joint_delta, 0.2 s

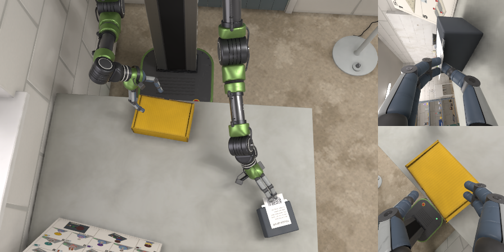R joints -4 -5 116 58 -110 55, 449 -43 146, 36 47 -81, 75 -66 -5, 89, tips 0 -54 146, 12 53 147, -12 52 147. L joints 9 34 39 -31 -40 44, 797 437 78, 79 59 -16, -16 -5 -99, 0, tips 0 7 145, 12 -7 146, -12 -6 147. Torso joints 750. Base. Camera 967 145 1435, -31 -2 -95, -5 100 -1

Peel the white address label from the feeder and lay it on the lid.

R500499501500500500501t500500500i500500500m500500500 L499461578522464471500t500490495i500507497m500509496 B500500500
